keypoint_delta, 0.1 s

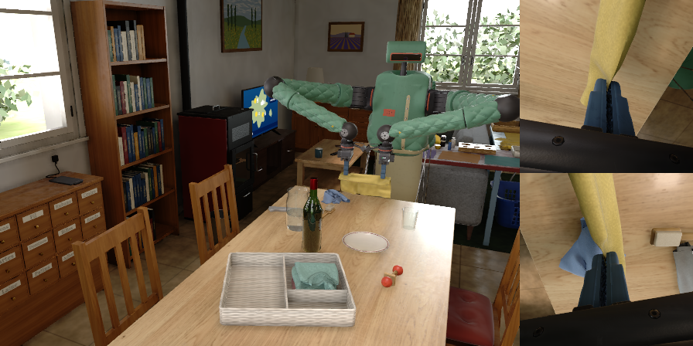R 429 638 2059, 0 100 0, -32 0 -95, 3. L 597 638 2002, 0 100 0, 32 0 95, 3. Base. Camera 811, 0 30 95, 100 0 0

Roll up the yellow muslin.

R454498495501500504499499495 L457497499496501494500501502
